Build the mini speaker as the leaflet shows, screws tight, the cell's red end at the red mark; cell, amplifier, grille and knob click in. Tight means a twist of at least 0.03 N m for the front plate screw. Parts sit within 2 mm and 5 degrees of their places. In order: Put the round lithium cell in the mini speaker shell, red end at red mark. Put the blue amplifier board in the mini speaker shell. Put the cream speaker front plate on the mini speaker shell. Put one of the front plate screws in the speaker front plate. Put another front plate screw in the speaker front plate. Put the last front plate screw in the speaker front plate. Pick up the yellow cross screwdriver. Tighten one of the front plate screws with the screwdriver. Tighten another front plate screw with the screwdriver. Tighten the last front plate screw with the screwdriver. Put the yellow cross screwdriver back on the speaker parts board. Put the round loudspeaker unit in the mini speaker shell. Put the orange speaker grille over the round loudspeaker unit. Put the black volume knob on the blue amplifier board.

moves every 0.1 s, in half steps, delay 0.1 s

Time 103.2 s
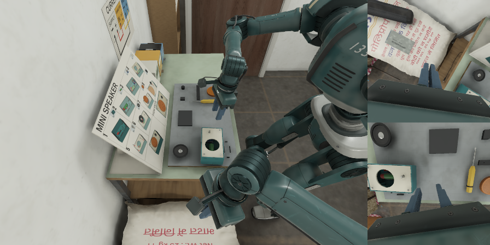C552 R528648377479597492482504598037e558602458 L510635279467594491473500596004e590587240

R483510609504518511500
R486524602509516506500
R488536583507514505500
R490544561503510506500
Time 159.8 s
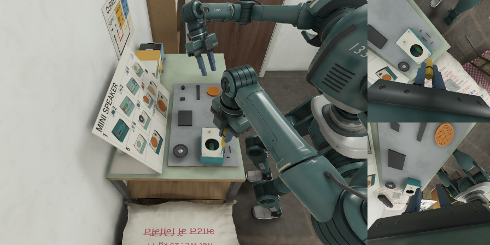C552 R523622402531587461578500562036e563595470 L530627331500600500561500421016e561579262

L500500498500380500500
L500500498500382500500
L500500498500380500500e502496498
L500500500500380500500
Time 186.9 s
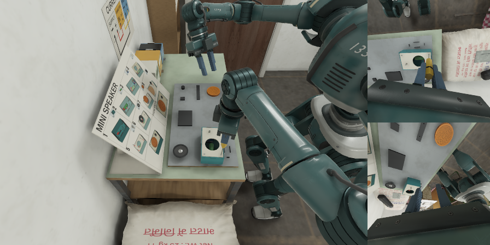C552 R523622402530587461578500562036e563594470 L531629331500600500467500405016e561577262

L500506500502492500500
L500500500502484500500
L500490500500488500500
L500478502500490500500
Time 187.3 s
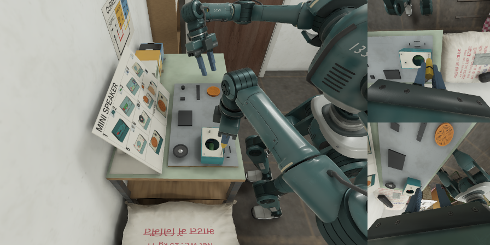C552 R523622402531587461578500562036e563595470 L531628331500600500474500403016e561577262

L501478506500474500500
L500484510500452500500
L500488514500426500500
L501490518502410500500
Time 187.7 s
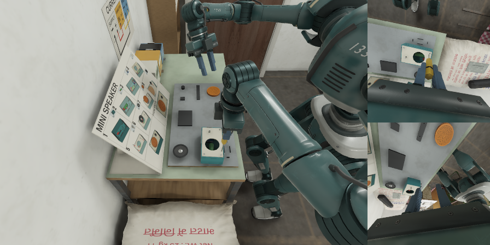C552 R523622402531587461578500562036e563594470 L531625333500600500508500400016e560575263

L502492520502402500500
L502492522502398498500e491486516
L502492522500398498500e491482516
L502494520500398500500
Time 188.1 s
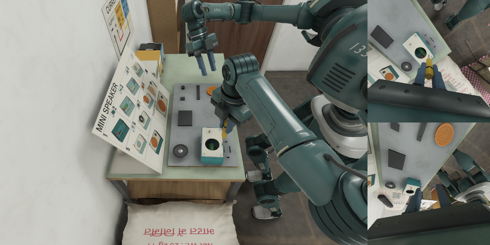C552 R523622402531587461578500562036e563594470 L531623337500600500566500425016e558573266

L502496520500398500500
L502498520502398500500
L502498520502398500500
L502500520500398500500
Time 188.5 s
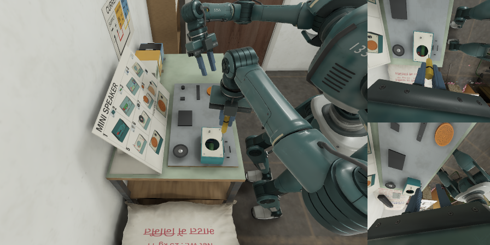C552 R523622402531587461578500562036e563594470 L531622341500600501600500490016e556571269

L502500520500398500500e493484517
L502500520500398500500
L502498520502398500500
L503500520502400498500
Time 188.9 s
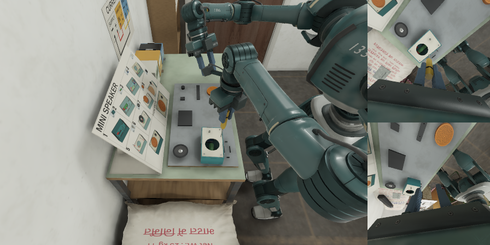C552 R523622402531587461578500562036e563595470 L531622346500600500573500568016e554568273

L503500520500398498500
L502500520500398500500
L502500522500398500500e493486519
L502500520500398500500e495484517
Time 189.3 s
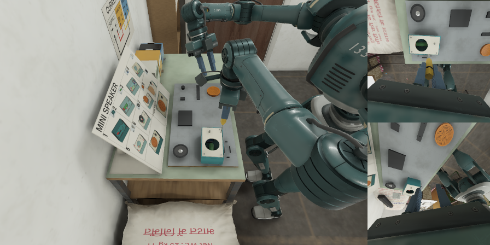C552 R523622402531587461578500562036e563594470 L532622350500600500507500600016e553566277

L502502520500398500500e495484519
L502504520502398500500
L502504520502400498500
L502504520502402498500
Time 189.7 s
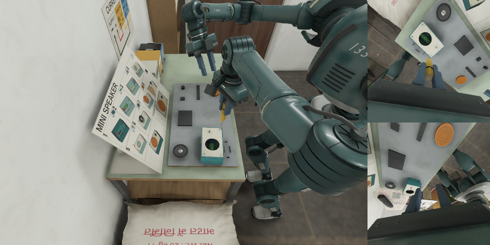C552 R523622402531587461578500562036e563595470 L532623354500600500444500583016e552564280

L501506518500412500500
L502508514500428500500
L502512510500448500500
L501516506500468500500
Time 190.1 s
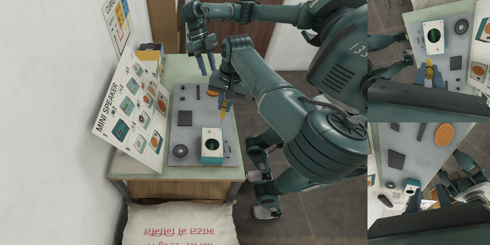C552 R523622402531587461578500562036e563595470 L533624357500600500407500537016e551563284

L500512502500486500500
L500504500
hold
hold
L500506500
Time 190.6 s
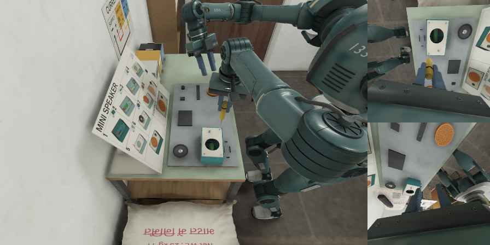C552 R523622402531587461578500562036e563595470 L533626358500600500404500528016e550563285

L500510498
L500512498
L500510500500506500500
L500508500500548500500
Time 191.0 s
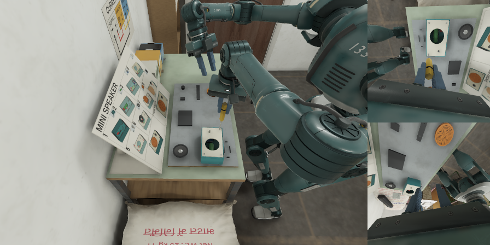C552 R523622402531587461578500562036e563595470 L533628358500600500405500530016e550565284

L500502500500594500500
L500502500500616500500e498508500
L500502500500620502500
L500502500500620502500
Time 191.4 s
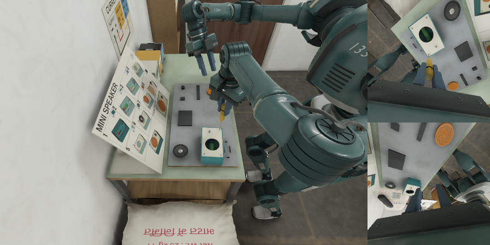C552 R523622402531587461578500562036e563594470 L533629357500600500452500588016e550566284

L498502500500620500500
L498502500500620500500
L498502500500622502500
L498502500500620502500e500506498
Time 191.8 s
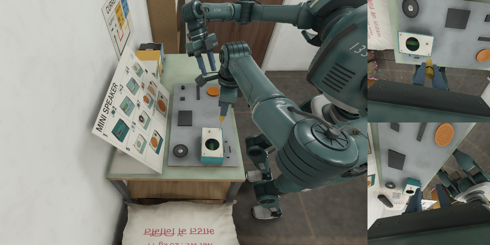C552 R523622402531587461578500562036e563594470 L532629357500600500538500592016e549569284

L498502500500618502500
L498502500500620502500
L498502500500620502500
L498502500500620502500
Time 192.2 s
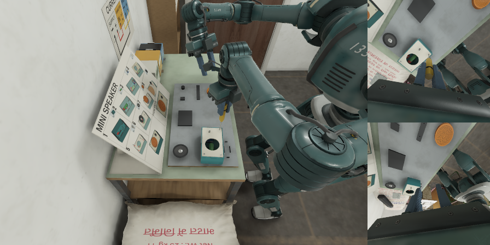C552 R523622402531587461578500562036e563594470 L532629357500600500592500540016e549570284

L498502502500620502500
L498502502500620502500
L498502502500620500500e500500500
L498502502500620500500
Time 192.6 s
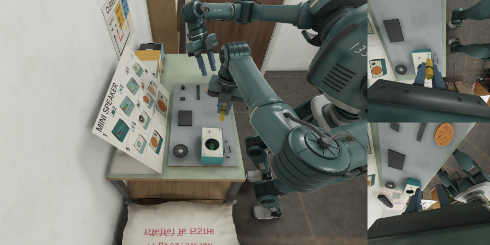C552 R523622402531587461578500562036e563594470 L532629358500600500583500445016e549572284

L500502502500620502500
L500502502500622502500
L500502500502620500500
L500502500500620500500
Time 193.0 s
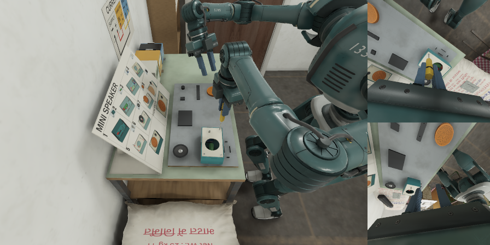C552 R523622402531587461578500562036e563595470 L532629358500600500521500402016e549573284

L500500502500612500500
L500496502500572500500
L500490500500520500500
L500490500502456500500e502488498
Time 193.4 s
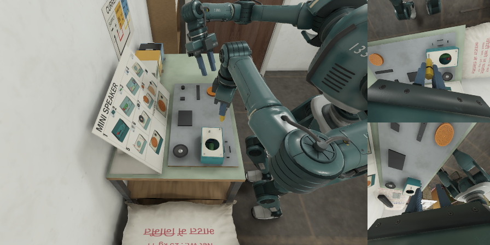C552 R523622402531587461578500562036e563595470 L532628358500600500459500409016e548575284

L500496500502406500500e502484500
L500500500500384500500
L500500500500382498500
L498498500500380500500
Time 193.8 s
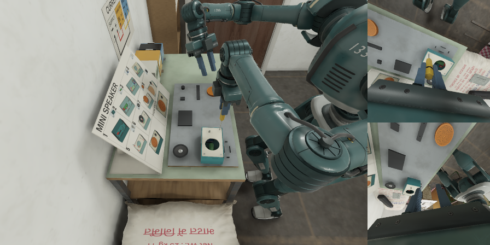C552 R523622402531587461578500562036e563595470 L532627358500600500534500406016e549572284

L498500500500380500500
L500500500502380500500
L500500498502378500500
L500500498500380500500
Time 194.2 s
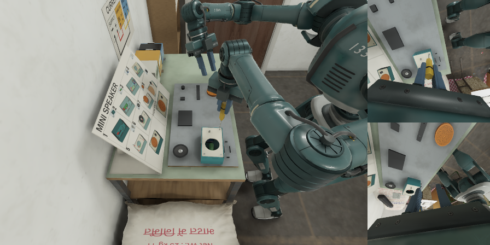C552 R523622402531587461578500562036e563595470 L532627358500600501590500456016e549572284

L500500500500380498500e502484500
L500500500502380498500
L500498500500380500500
L502500500500382500500
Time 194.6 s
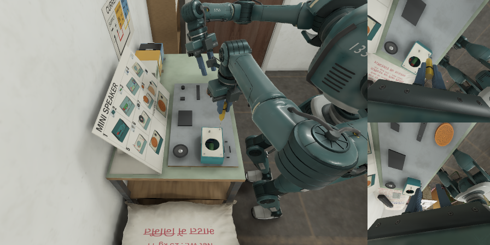C552 R523622402531587461578500562036e563594470 L532627357500600501590499543016e549569284

L502500500500380500500
L500500498500380500500
L500500500500380500500
L500500502502380498500e502484502
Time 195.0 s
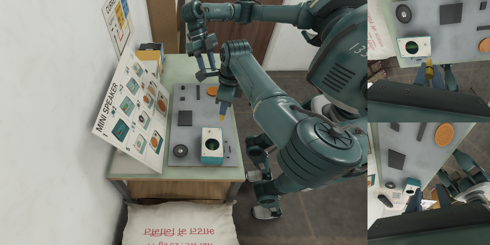C552 R523622402531587461578500562036e563594470 L532627357500600500514500599016e549567284

L502500502502380498500
L502498500500380500500
L500498500500380500500
L500500500500380498500
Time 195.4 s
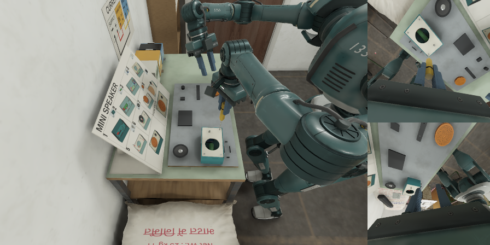C552 R523622402531587461578500562036e563594470 L533627357500600500441500581016e550565284

L500500500500388498500
L500500500500430500500
L500500500500472500500
hold
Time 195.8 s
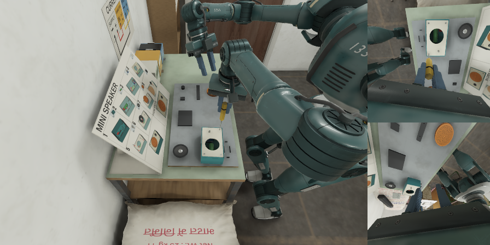C552 R523622402531587461578500562036e563594470 L533627358500600500404500528016e550563285

hold
L500506500
L500512500500508500500
L500510500500550500500
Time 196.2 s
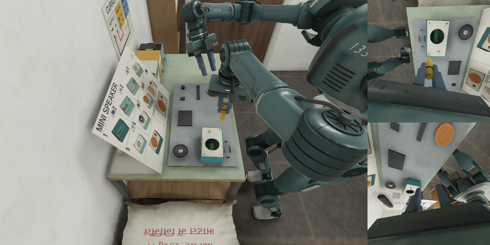C552 R523622402531587461578500562036e563594470 L533628357500600500404500528016e550563285

L500504500500594502500e500506498
L500502498500616502500
L500502498500620500500
L500502498500620500500
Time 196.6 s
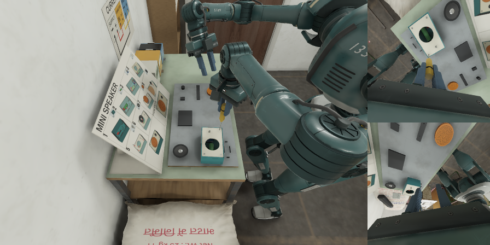C552 R523622402531587461578500562036e563595470 L533629357500600500442500582016e550565284

L500502500500622502500
L500502500498622502500
L498502500498620500500e498506500
L498502498500618500500
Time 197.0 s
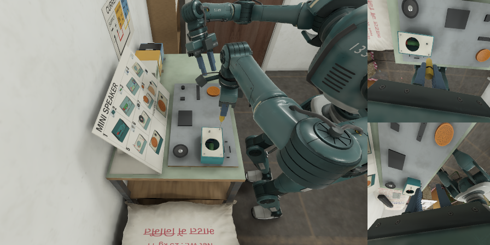C552 R523622402531587461578500562036e563594470 L533629357500600500538500592016e549568284

L498502498500618502500
L500502500500620502500
L498502500498620502500
L498502500498622502500
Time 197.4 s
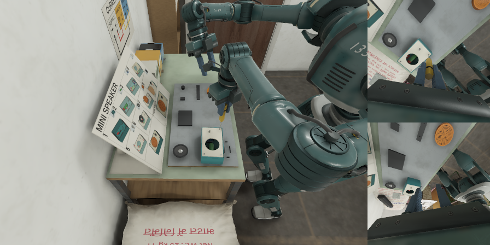C552 R523622402531587461578500562036e563594470 L532629357500600501592500540016e549570284

L498502500500620502500e500504500
L498502500500618502500
L498502500500618502500
L498502500498622502500
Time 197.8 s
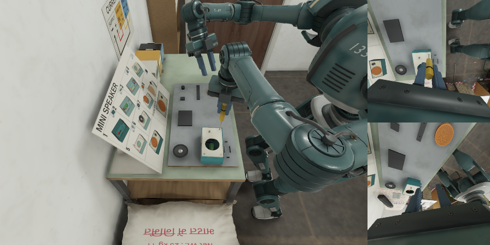C552 R523622402531587461578500562036e563595470 L532629357500600500589500454016e549571284

L498502500498620502500
L500502500500620500500
L500502500500620500500e500502500
L500502502500620502500
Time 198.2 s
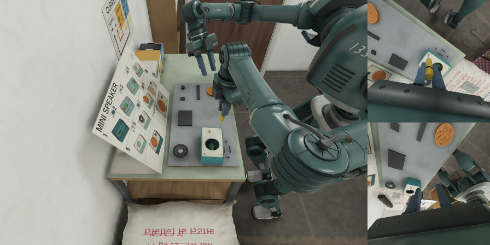C552 R523622402531587461578500562036e563595470 L532629357500600501510501401016e549573284

L500500502498614502500
L500496500500570500500
L500490500500518500500
L500490500500456500500
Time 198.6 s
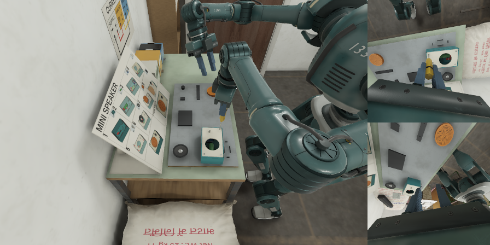C552 R523622402531587461578500562036e563595470 L532628358500600500459500409016e549574284

L500496500500408500500
L500500500502384500500
L500500500502380500500e502486500
L500498500500380498500
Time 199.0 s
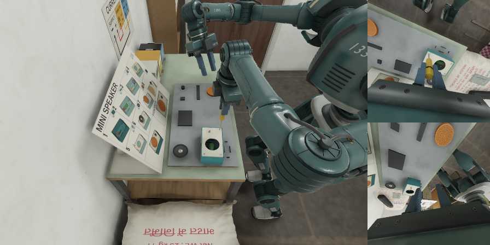C552 R523622402531587461578500562036e563595470 L532627358500600500534500406016e549572284

L498498500500380498500
L500500500502380500500
L500500500502378500500
L500500498500380500500
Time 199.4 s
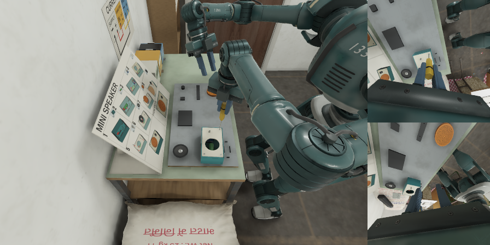C552 R523622402531587461578500562036e563595470 L532627358500600501594500466016e549570284

L500500498500380500500
L500500500500380500500e502486500
L500500500502380498500
L500500500502380498500
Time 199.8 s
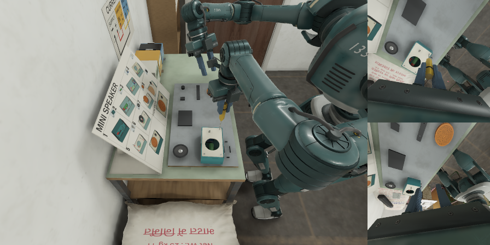C552 R523622402531587461578500562036e563594470 L532627357500600501586500552016e549568284

L502500500500380500500
L502498500500380500500e503482504
L500498502500380500500
L500500500500380498500
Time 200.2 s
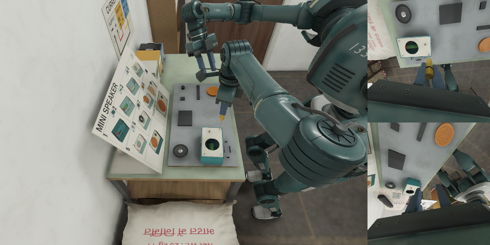C552 R523622402531587461578500562036e563595470 L532627357500600500525500597016e550566284

L500500500502380498500
L500500500502380500500
L500500500500380500500
L500500502500382498500e503480506
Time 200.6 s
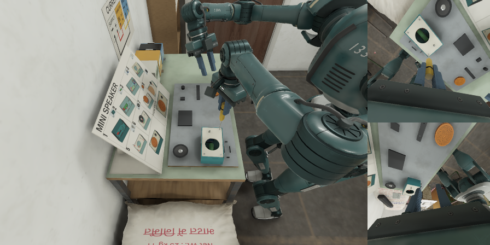C552 R523622402531587461578500562036e563595470 L532627357500600501441499581016e550564284

L500500502500386498500
L500500500500428500500
L500500500500472500500
hold
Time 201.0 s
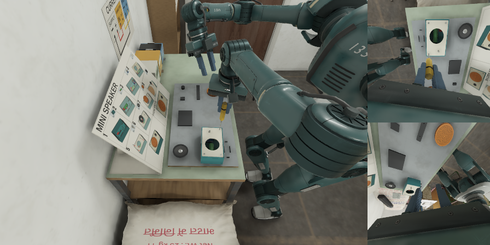C552 R523622402531587461578500562036e563595470 L533627358500600500404500529016e551561285

hold
L500506500
L502512500500508500500
L502510500500548500500
